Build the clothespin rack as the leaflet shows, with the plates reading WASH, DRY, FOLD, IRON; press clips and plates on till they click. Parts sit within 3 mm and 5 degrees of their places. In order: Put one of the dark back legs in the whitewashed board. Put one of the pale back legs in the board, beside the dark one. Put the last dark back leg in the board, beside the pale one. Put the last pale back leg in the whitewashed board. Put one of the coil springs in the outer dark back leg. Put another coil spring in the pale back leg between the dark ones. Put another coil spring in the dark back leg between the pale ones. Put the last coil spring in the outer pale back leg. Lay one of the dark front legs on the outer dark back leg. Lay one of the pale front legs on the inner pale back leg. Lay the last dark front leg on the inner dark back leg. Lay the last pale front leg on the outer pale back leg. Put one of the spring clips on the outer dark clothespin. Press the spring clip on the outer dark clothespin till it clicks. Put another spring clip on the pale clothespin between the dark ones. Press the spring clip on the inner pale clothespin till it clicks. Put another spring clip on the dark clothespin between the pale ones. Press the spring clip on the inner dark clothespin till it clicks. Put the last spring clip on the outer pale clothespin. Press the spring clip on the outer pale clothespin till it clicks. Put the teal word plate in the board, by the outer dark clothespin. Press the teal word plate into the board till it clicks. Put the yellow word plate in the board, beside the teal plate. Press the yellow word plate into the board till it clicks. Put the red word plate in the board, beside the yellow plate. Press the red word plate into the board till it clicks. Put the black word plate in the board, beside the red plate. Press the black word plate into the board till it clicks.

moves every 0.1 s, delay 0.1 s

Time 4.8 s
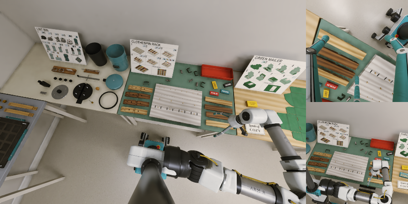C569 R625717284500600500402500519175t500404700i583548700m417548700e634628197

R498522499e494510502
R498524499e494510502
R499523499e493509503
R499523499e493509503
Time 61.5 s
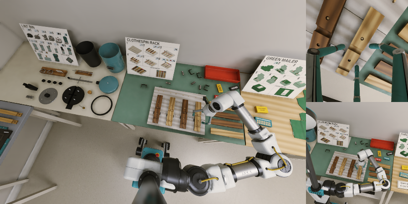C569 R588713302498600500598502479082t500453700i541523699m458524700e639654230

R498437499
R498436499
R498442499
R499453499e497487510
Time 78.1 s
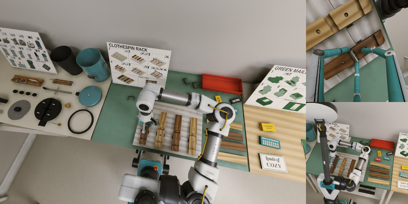C569 R487694279494596474405486471043t500469699i518511697m472516699e578633284

Rt500498500i503502500m498501500
Rt500497500i503502500m498501500
Rt500495500i509505501m495502500
Rt500496500i510506501m497502500
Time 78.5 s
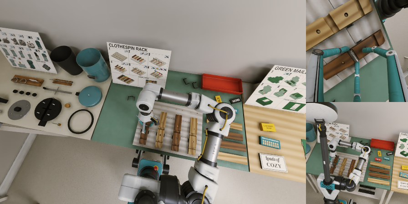C569 R487694279494596474405486471049t500466699i521513698m470517699e578633284

Ri509505501m498501500
hold
Ri502501501
hold
hold
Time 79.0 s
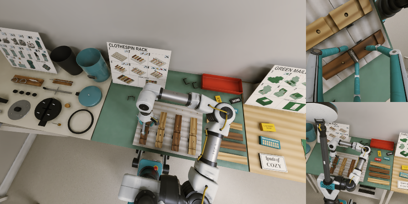C569 R487694279494596474405486471061t500463699i532519699m468519699e578633284

R500483499501499500500
R502469501501496501500
R509462508503486504500
R518468514505474507500
R526479521507463509500
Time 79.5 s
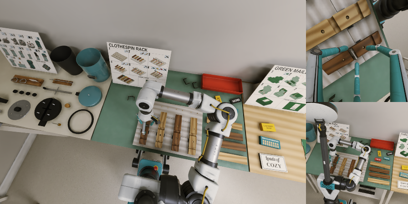C569 R488687280494597475407486466061t500463699i532519699m468519699e579629283

R531488524508458510500
R531493525509456510500
R532496525509455509500e526507488
R531498525510455508500e527501485
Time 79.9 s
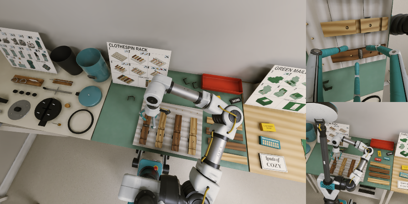C569 R497681288492598481432481430061t500463699i532519699m468519699e586632280

R531499525510455507500e526501485
R531499525510455507500
R531499525509454506500e523505486
R531499525509454506500e523500484
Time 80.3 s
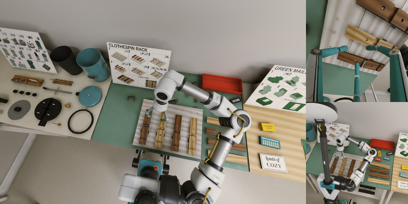C569 R507681297491599487476486404061t500463699i532519699m468519699e593633275

R531499525510454505500e522500484
R531499525511455504500
R532499526511455504500
R531499525510454503500
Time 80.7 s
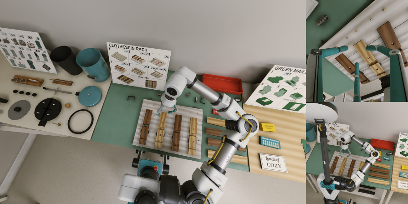C569 R519681306490599494533498406061t500463699i532519699m468519699e602634269

R531499524510454502500
R531499525511454501500
R531499525511454500500
R532499525511454500500
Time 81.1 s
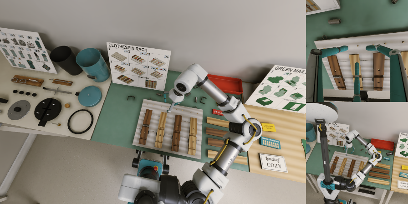C569 R528681314489599499571507430061t500463699i532519699m468519699e605636267

R531498525511454499500
R531499525511455498500e513505488
R531499525511455498500
R531499525511455497500
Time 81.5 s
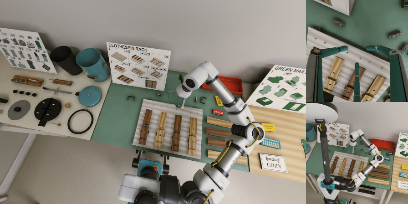C569 R538681323488599505596513474061t500463699i532519699m468519699e609639263

R531499525512454496500
R531499525512454496500
R531499525512454495500
R531499525512455494500
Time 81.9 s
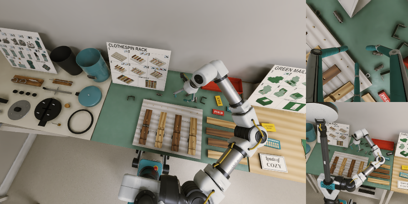C569 R549681331487599511596510526061t500463699i532519699m468519699e612640260

R531500525512455493500
R530503524512457493500
R528507522511460493500
R521516517509469494500
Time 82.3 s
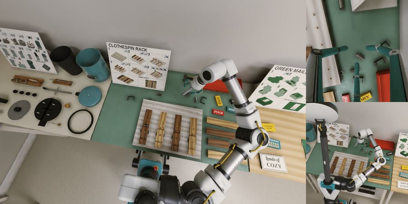C569 R559682340486598517572498570061t500463699i532519699m468519699e614642258

R514523511506479496500
R507520505503489497500
hold
R499503500
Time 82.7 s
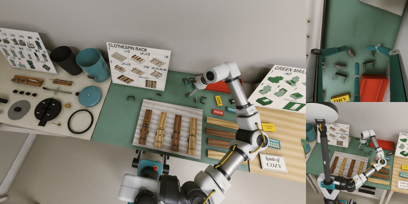C569 R565688345486597521548488587061t500463699i532519699m468519699e616646256

hold
hold
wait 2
R498498499
hold
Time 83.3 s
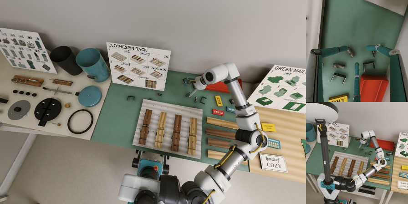C569 R565689345487597521548488587061t500463699i532519699m468519699e616646256

hold
R497511497501499500500
R497524494501499501500
R497532494501499501500e508515490
R499529496
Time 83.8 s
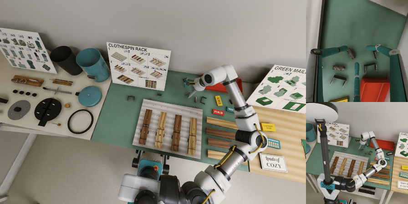C569 R564695344486597521547488587061t500463699i532519699m468519699e617649254

R499519498
hold
hold
hold
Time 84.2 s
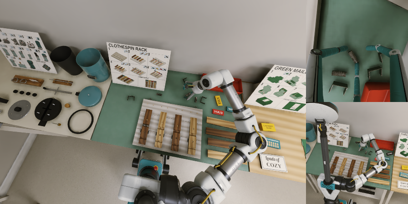C569 R564700344485597522547487587061t500463699i532519699m468518699e618651253

hold
hold
R499500499m499500501
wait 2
Rt500505500i495497500m504497500
Rt500510500i491494500m509494500
Rt500502500i496498499m504497499
Rt500506499i492495498m509494498
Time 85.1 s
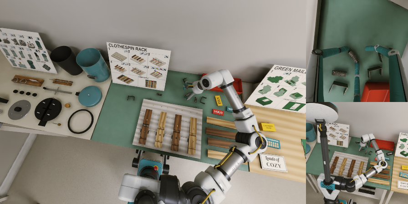C569 R565700344486597522547487587049t500469699i526515700m473516699e618651254

Rm508494498
Rt500507499i493496499
Rt500508499m507493499
Rt500507499m506492499
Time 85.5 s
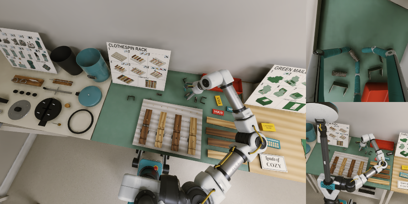C569 R564700344485597522547488588042t500469699i520511698m476517699e618651254

hold
Rm506491498
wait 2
R499483499
R497467497500501500500m505490498
R486456483500505500500
